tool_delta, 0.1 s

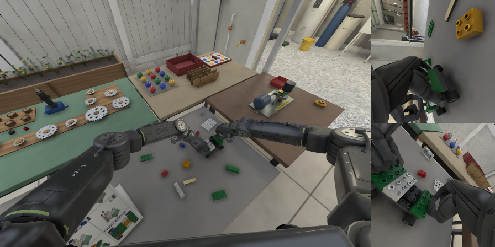R 192 613 430, 0 100 0, -56 1 83, 0, tips 14 34 90, 16 41 91, 5 38 53, -9 36 47, -18 35 43. L 97 626 364, 51 79 34, -56 0 83, 40, tips 12 -2 104, 13 -74 105, 6 -37 56, -8 -34 50, -18 -34 45. Base. Head -4 49. Camera 1430, 0 76 66, 100 0 0

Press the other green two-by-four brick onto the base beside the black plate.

R500499478500500500500t503512492i503490492m500500498r500501498l500501498 L500499499500500500485t501496500i500504500m500500500r500499499l500500499 B500500500
